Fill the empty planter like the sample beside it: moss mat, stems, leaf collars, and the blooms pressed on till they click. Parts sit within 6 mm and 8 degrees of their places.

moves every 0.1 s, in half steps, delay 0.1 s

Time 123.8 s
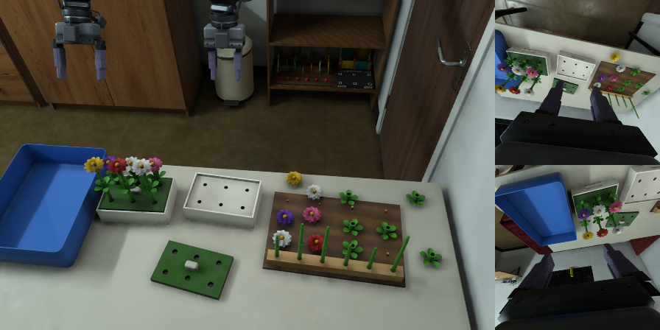C549 R385667466493582443599500489094e366635584 L476675472496594466599500488051e536637559

R500548500e496540501 L500548500e501540501
R500542500e499540501 L499542501e500540500
R500538500e501540501 L500538500e500540500
R500538500e500540500 L500540500e500540500
R500538500e501540501 L500540500e500540500
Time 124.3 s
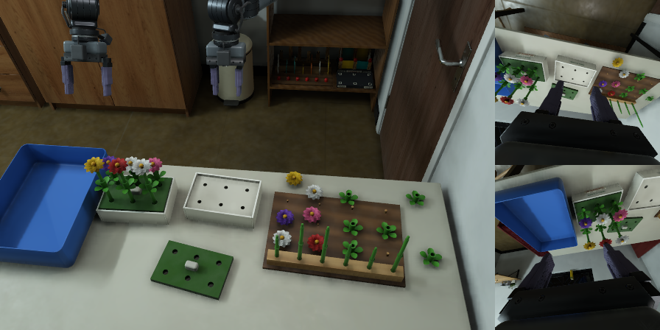C549 R385678466493582443599500489094e365644584 L476687472496594466599500488051e536646559

R500538500e501540501 L500538500e500540500
R500536500e501540501 L500534500e500540500
R500530500e506542500 L500528500e499540499
R500516500e506530500 L500516500e499528499
Le499510499
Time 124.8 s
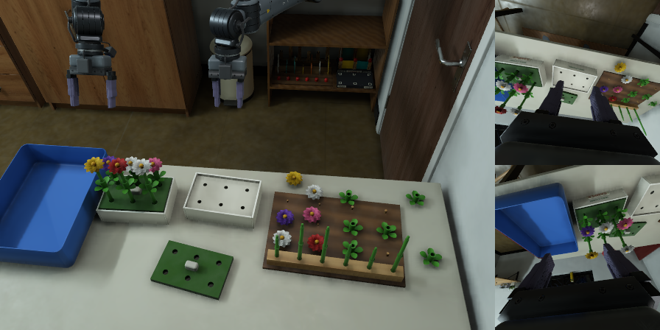C549 R385688466493582443599500489094e366655584 L476697472496594466599500488051e536657559

hold
hold
hold
hold
R500500500 B504501500
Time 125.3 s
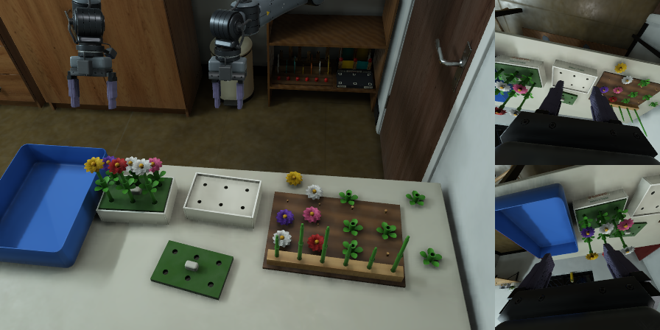C549 R385689466493582443599500489094e366657584 L476697472496594466599500488051e536658559

B513502500
B524503500
B536505500
B545507500
B553508500
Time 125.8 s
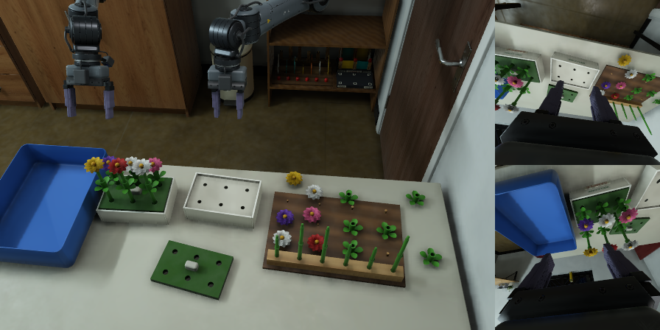C549 R385689454493582443599500489094e367657574 L476697460496594466599500488051e536658549

B559509500
B562509501
B563509501
B562509500
B559509500
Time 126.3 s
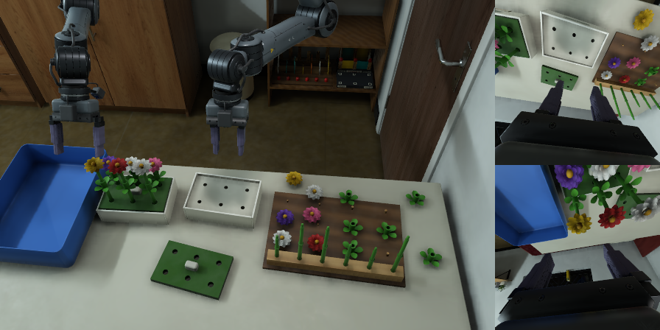C549 R387689416493582443599500489094e368657534 L477697422496594466599500488051e538658509

B554508500
B547506500
B537505500
B527504500
B516503500
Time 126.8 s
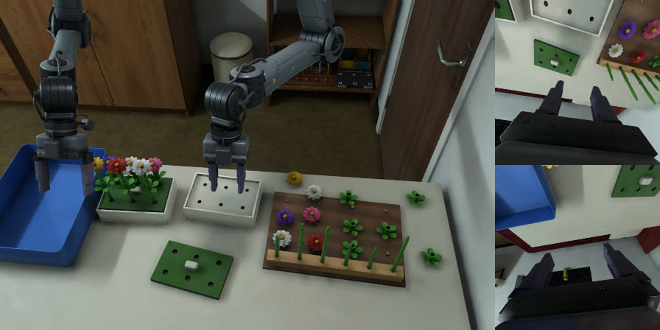C549 R387688392493582443599500489094e368657512 L478697399496594466599500489051e538658488

hold
hold
hold
hold
hold
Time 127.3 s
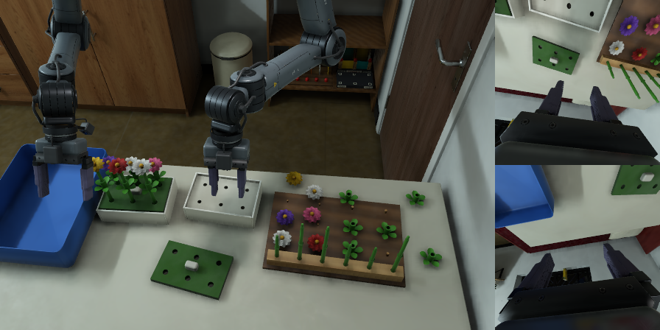C549 R387689391493582443599500489094e369657509 L478697397496594466599500489051e538658484

hold
L489512497
L475528494500502500500
L456540489500504500500
L441550487500506500500
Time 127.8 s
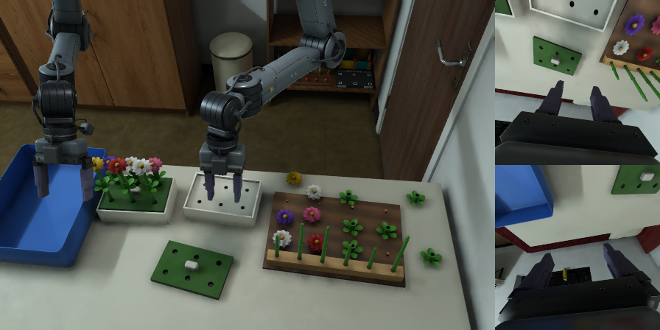C549 R388689390493582443599500489094e369657508 L474701396496594466599500487051e538658482

L435558481500506500500
L437562474500506500500
L443566466500508500500
L452570461499510501500
L459572456499510501500
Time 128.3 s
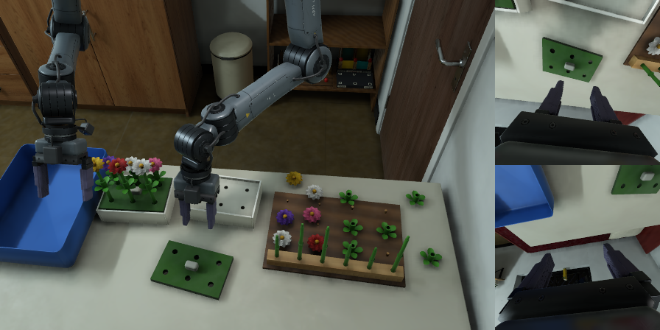C549 R387689390493582443599501489094e369657508 L457721387493594466598500480051e524660469

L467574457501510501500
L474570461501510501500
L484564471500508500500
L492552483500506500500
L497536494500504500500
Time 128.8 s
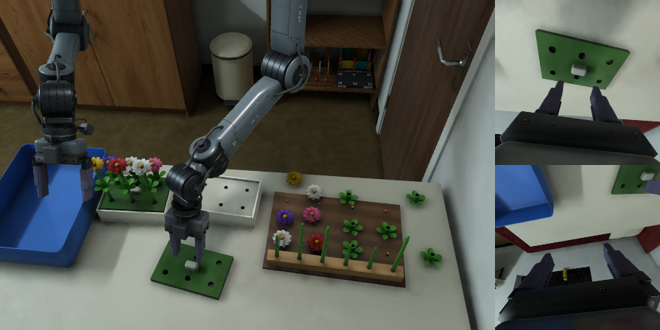C549 R387689390493582443599500489094e369657508 L450738378491594467596500473051e514659462

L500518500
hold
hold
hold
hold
